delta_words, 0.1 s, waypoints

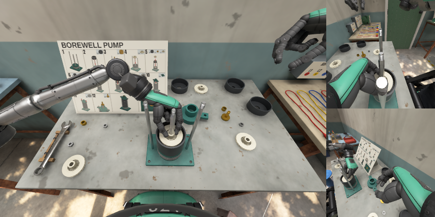R 292 158 275, -44 84 -31, -58 0 82, 16, tips 15 31 124, 24 62 125, 7 62 126, -10 40 66, -22 40 59. L 24 336 183, 14 84 -53, -96 -1 -27, 8, tips 15 -31 124, 15 -62 125, 6 -45 63, -10 -43 56, -22 -41 51. Base. Head 0 45. Camera 472, 0 78 63, 100 0 0

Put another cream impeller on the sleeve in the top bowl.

R left 1 down 1 tipaway 0 close 1t500500500i500500500m500500500r500500500l500500500 L right 1 ccw 1 close 8t501495499i501504499r500500500l501501501 B500500500 E497496
